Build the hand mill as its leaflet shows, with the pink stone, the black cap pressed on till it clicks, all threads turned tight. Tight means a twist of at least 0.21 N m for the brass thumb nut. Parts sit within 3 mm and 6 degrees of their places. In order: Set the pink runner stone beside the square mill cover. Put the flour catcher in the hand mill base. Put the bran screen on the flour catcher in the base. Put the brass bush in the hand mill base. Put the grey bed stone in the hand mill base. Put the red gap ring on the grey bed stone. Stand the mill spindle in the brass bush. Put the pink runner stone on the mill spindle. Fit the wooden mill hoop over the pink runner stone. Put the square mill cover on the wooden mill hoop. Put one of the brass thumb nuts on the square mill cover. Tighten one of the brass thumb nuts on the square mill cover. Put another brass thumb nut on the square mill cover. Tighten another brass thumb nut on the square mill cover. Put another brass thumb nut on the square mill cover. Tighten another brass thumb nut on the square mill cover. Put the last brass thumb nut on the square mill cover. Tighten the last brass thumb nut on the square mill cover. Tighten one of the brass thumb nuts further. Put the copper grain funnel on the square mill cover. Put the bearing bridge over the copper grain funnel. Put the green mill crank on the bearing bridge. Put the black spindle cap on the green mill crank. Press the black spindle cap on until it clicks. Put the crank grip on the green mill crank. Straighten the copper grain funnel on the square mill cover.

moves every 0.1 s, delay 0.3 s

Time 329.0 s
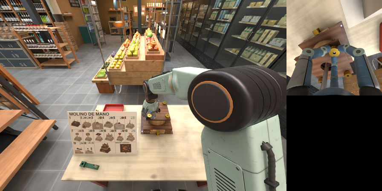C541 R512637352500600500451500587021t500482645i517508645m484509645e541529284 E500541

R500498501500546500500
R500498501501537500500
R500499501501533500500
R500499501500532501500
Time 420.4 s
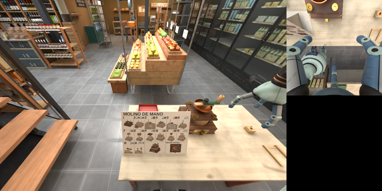C541 R625587323500600500587500451126t500429647i562535647m439535647e568515258 E500541

hold
hold
hold
hold
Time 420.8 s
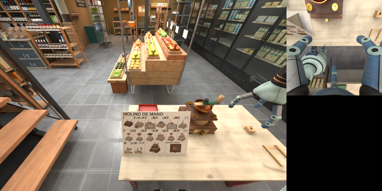C541 R625587323500600500587500451126t500429647i562535647m439535647e568515258 E500541

hold
hold
hold
hold
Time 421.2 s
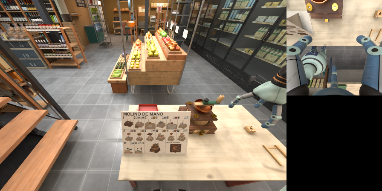C541 R625587323500600500587500451126t500429647i562535647m439535647e568515258 E500541

done
